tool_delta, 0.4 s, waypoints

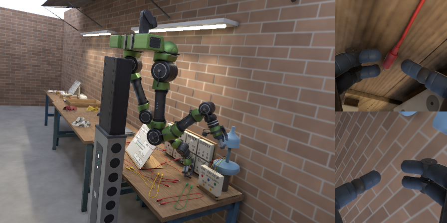R 376 388 1332, 64 66 40, 4 -55 83, 25, tips 0 -22 130, 12 20 131, -12 20 131. L 270 796 1747, 20 97 -14, 57 0 82, 24, tips 0 21 129, 12 -20 130, -12 -20 130. Base. Camera 808, 2 19 98, 99 -13 0

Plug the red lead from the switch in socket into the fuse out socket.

R500500500500500500501t500500500i500500500m500500500 L503500513501500500501t500502501i500499500m500500500 B500500500
